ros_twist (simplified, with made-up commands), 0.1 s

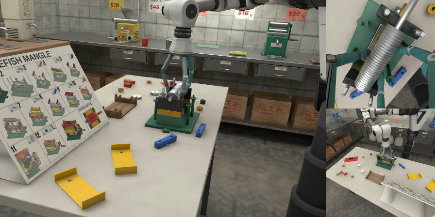R 312 -423 110, 1 2 -100, -86 50 0, 57, tips 0 -30 203, 33 17 200, -32 19 199. Base. Camera 628 553 413, -25 -91 -34, -97 24 6

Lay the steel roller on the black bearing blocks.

twist: {linear: {x: 0.020, y: 0.022, z: 0.102}, angular: {x: 0.01, y: 0.00, z: 0.04}}
gripper: {position: 0.070}
thumb: {thumb_x: 0.000, thumb_y: -0.054, thumb_z: -0.010}
index: {index_x: 0.045, index_y: 0.032, index_z: 0.000}
middle: {middle_x: -0.037, middle_y: 0.023, middle_z: 0.000}
cmd_vel: {linear: {x: 0.000, y: 0.000}, angular: {z: 0.00}}
